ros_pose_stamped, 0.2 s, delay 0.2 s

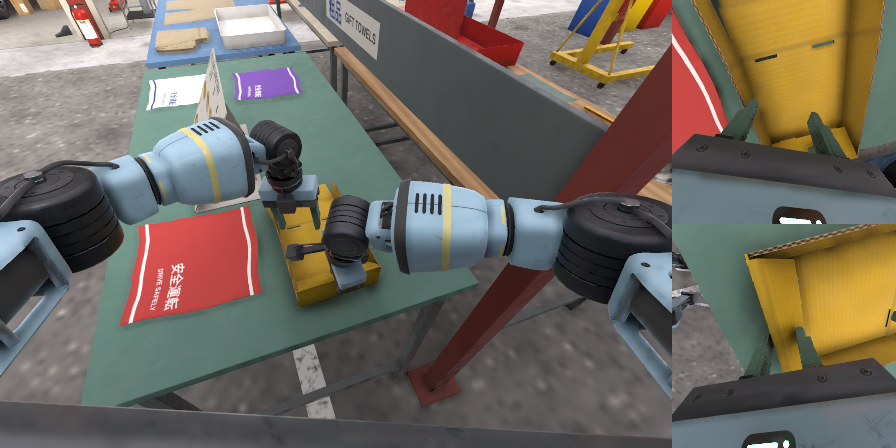R 479 15 850, 17 7 -98, 91 37 19, 32. L 596 108 885, 1 -11 -99, -5 -99 11, 70. Base. Camera 143 4 1395, 66 3 -75, 5 -100 0
right_pose: {position: {x: 0.4789, y: 0.0150, z: 0.8498}, orientation: {x: 0.555, y: 0.827, z: 0.079, w: 0.051}}
right_gripper: {position: 0.0324}
left_pose: {position: {x: 0.5958, y: 0.1084, z: 0.8853}, orientation: {x: 0.998, y: -0.026, z: 0.006, w: 0.057}}
left_gripper: {position: 0.0702}
base: {forward: 0.0000, left: 0.0000, turn_left: 0.000}

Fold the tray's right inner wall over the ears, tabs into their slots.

right_pose: {position: {x: 0.4759, y: 0.0139, z: 0.8445}, orientation: {x: 0.555, y: 0.829, z: 0.058, w: 0.035}}
right_gripper: {position: 0.0294}
left_pose: {position: {x: 0.5959, y: 0.1083, z: 0.8851}, orientation: {x: 0.998, y: -0.026, z: 0.006, w: 0.057}}
base: {forward: 0.0001, left: 0.0001, turn_left: 0.000}
